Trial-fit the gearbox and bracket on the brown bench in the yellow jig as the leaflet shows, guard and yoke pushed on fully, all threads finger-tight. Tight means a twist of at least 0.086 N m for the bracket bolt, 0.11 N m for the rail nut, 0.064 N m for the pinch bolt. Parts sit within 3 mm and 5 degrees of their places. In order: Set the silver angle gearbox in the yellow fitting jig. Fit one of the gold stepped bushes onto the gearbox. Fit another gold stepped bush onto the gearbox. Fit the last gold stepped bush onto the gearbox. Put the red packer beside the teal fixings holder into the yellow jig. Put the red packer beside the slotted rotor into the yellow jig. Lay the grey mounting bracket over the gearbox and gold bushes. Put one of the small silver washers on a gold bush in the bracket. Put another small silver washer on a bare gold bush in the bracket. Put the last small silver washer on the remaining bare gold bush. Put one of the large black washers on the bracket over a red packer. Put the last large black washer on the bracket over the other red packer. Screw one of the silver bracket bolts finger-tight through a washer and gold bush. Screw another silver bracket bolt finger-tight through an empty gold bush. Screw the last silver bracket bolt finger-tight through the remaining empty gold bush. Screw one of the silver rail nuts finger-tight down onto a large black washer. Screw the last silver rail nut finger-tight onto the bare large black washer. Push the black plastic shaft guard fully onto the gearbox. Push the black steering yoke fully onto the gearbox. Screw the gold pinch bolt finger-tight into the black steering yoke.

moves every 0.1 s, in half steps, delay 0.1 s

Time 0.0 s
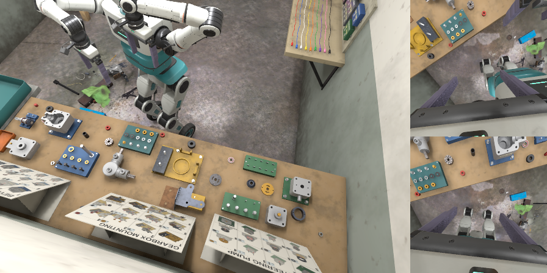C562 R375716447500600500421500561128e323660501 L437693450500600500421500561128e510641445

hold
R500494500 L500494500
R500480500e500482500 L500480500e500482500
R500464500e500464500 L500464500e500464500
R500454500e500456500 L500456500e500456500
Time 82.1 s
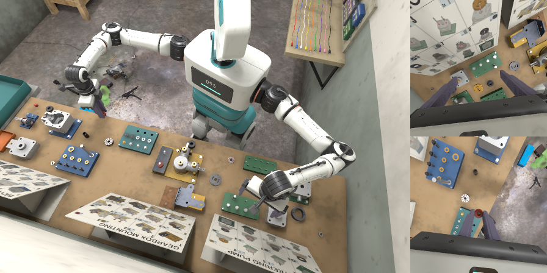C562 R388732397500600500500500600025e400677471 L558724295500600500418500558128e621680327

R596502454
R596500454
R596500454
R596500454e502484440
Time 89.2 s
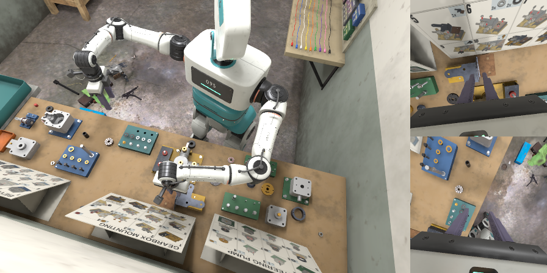C562 R394724409500600500500500600060e403677481 L477749310500600500403500526024e551688315

R500500500
L500502500
hold
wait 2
L502512499500498500500
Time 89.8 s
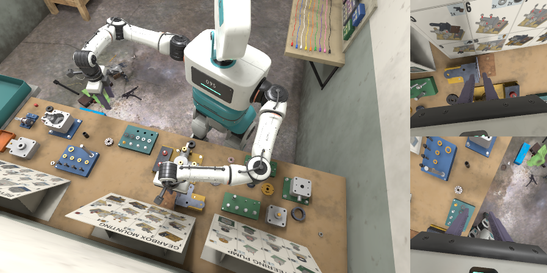C562 R394724410500600500500500600060e403677481 L477749310500600500403500526024e552688315

L503528498
L503538498e504512500
L502540496e503514501
L501538497e501516502
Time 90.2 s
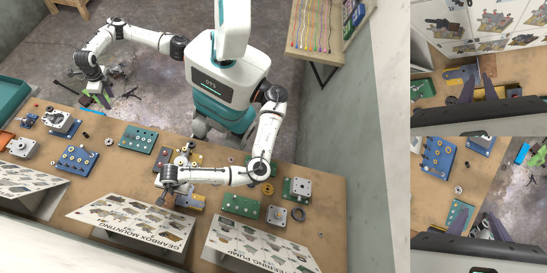C562 R394724409500600500500500600060e403677481 L477754309500600500403500525024e552690315

L502534499e501514502
L504536500501500497476
hold
L508504497
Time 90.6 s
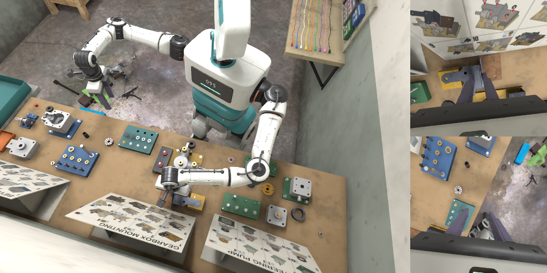C562 R394724410500600500500500600060e403677481 L476760309499600500403499525025e552693316

hold
hold
hold
hold
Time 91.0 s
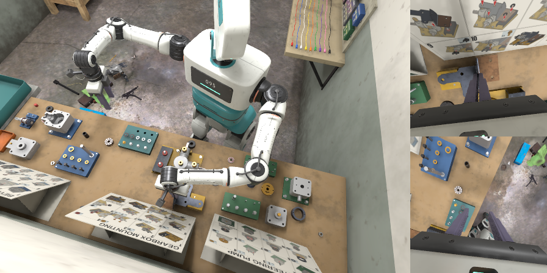C562 R394724410500600500500500600060e403677481 L476760310499600500403499526004e552693316

hold
L513502494501498497520
hold
L505502497500500500500
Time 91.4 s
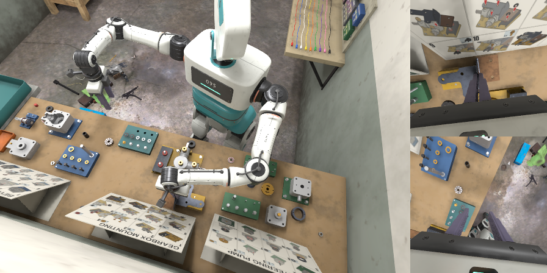C562 R394724409500600500500500600060e403677481 L477761309500600500403500525004e552693316

hold
hold
hold
L498498501
L498488501
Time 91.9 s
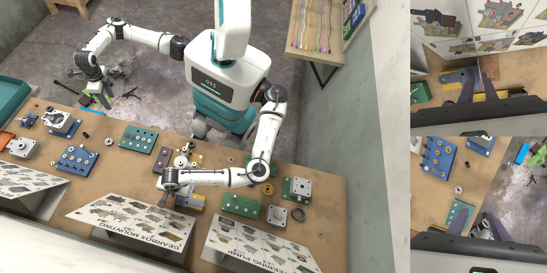C562 R394724409500600500500500600060e403677481 L478761309500600500403500525024e553693316

L500476500
L500460500
L500448500
L500454500
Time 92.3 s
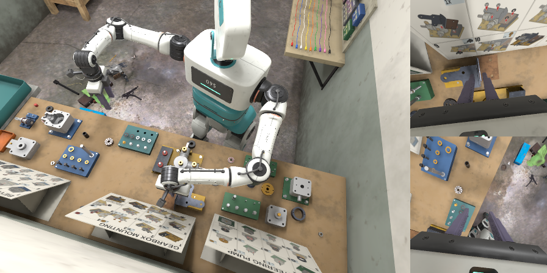C562 R394724409500600500500500600060e403677481 L478756309500600500403500525024e552691315

L500470500
hold
L500500500
L500504500
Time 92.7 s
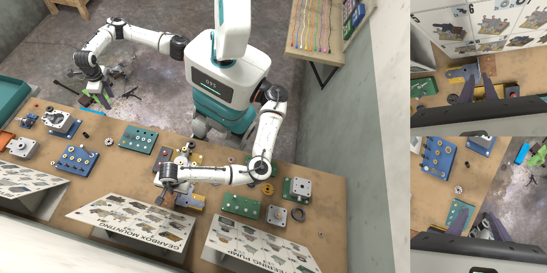C562 R394724409500600500500500600060e403677481 L477749309500600500403500525024e552688315

L500504500
hold
hold
hold
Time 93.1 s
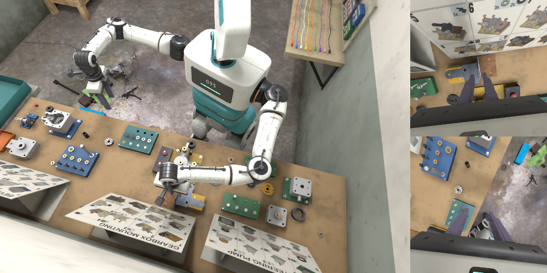C562 R394724409500600500500500600060e403677481 L477749309500600500403500525024e552688315

L500514500
L498528501
L499538503
L501540502
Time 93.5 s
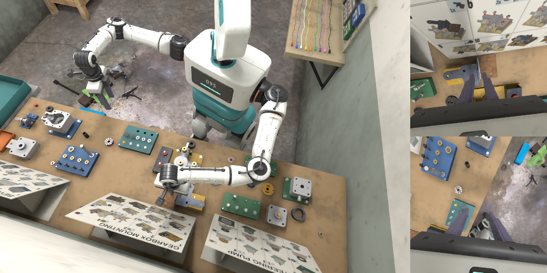C562 R394724409500600500500500600060e403677481 L477753309500600500403500525024e552690315

L500538500
L500530500e500504500
L500516500
hold
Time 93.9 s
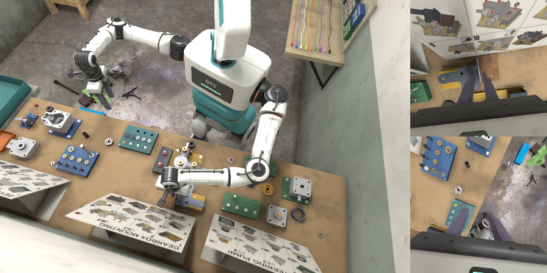C562 R394724410500600500500500600060e403677481 L477761309500600500403500525024e552693316

hold
L500500500500500500476
hold
hold
hold
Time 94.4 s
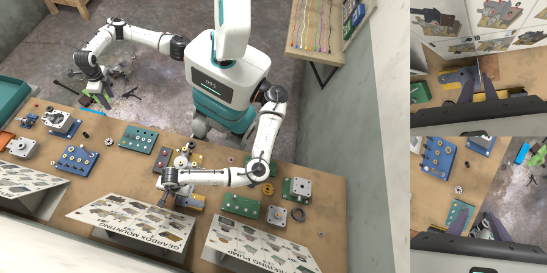C562 R394724409500600500500500600060e403677481 L477761309500600500403500525021e552693315

hold
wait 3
L500486500
L500470500
L497438499
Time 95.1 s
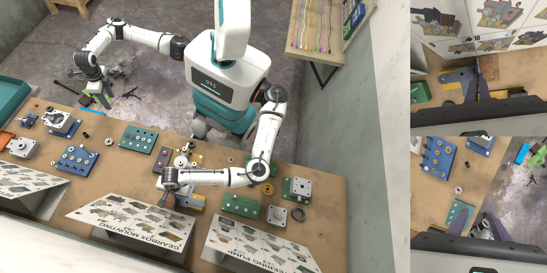C562 R394724409500600500500500600060e403678481 L478761309500600500403500525004e552692315

L498410501
L498394504
L498394508
L494412525
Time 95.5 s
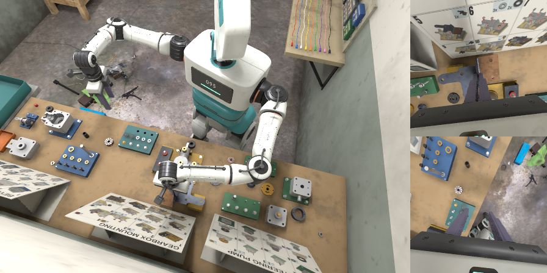C562 R394724409500600500500500600060e403677481 L477744309500600500403500525004e552685315

L490436549
L485464578
L481484597e478490509
L477496607e468496513
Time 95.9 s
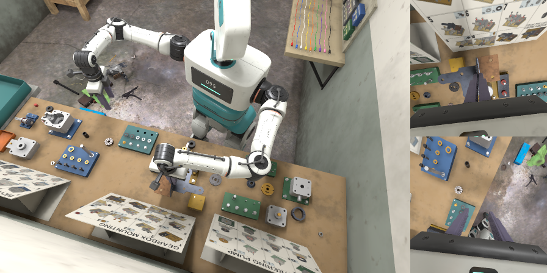C562 R394724409500600500500500600060e403677481 L475730320500600500403500525004e549679316

L477496607e463500516
L480500603e458498520
L482506592e461500520
L488522567e474508514
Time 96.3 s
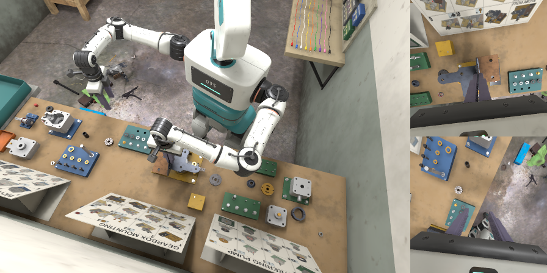C562 R394724409500600500500500600060e403677481 L471730342500600500403500525004e540679320

Re501498502 L492538540
L497538518
L499528506
L500516500
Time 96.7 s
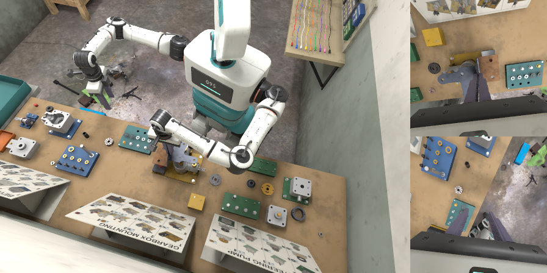C562 R394724409500600500500500600060e403677481 L469738353500600500403500525004e536682322

L502506499
hold
L500498500
hold
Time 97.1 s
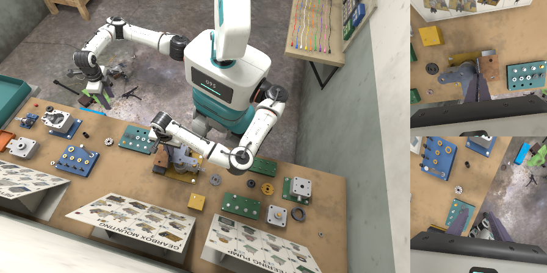C562 R394724409500600500500500600060e403677481 L469741353500600500403500525004e536683322

L500496500
hold
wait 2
L499506503
L499514503
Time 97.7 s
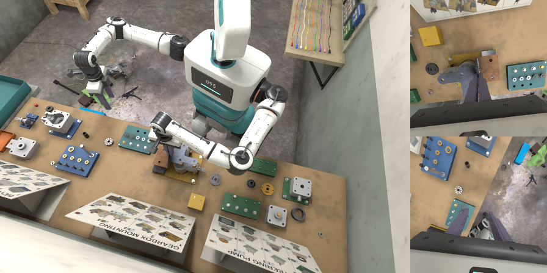C562 R394724409500600500500500600060e403677481 L469741353500600500403500525004e536683322

L501518502
L500514500
L500514500
L500512500
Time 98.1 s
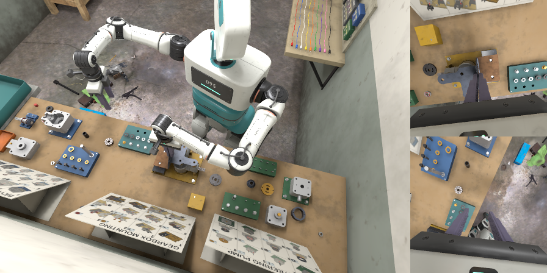C562 R394724409500600500500500600060e403677481 L468745353500600500403500525004e536686322

L501512502
L501508502
hold
L500498500
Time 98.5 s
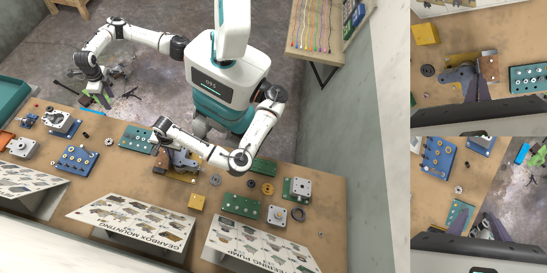C562 R394724409500600500500500600060e403677481 L469748353500600500403500525004e537688322

hold
hold
L500500500500500500518
hold
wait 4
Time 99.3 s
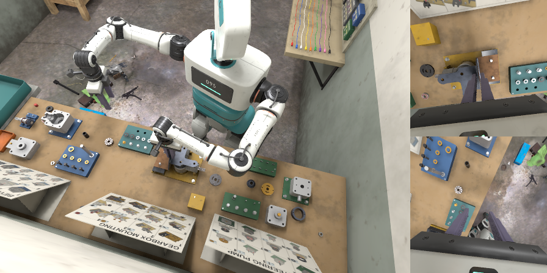C562 R394724409500600500500500600060e403677481 L468748353500600500403500525022e537688322

hold
hold
R508504495500502500471 L500488500
R520508487500504500500 L500470500
R540514473500506500500 L503446498
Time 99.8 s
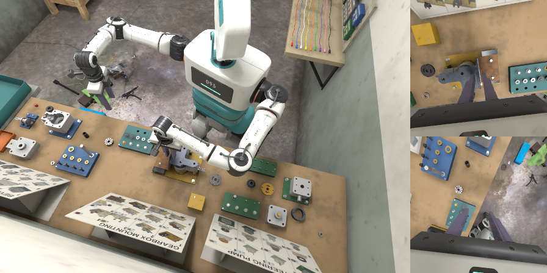C562 R395724409500600500501500600060e403677481 L468747353500600500403500525022e537687322

R555520460500510500500 L512430493
R570526453500512500500 L532436480
R577528449500514500500 L556454465500500500538e552468474
R580528447500514500500 L575474450e580474466
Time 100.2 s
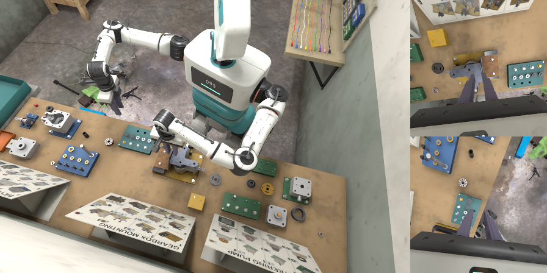C562 R408729400499600500509500600031e401677474 L473734350500600500403500525022e539681320

R579530445499514498500 L587486443
R579532445499514498500 L592492440
R577530446499512498500e499498427 L592490440
R568540455499512498500e503500434 L593492441e603488487
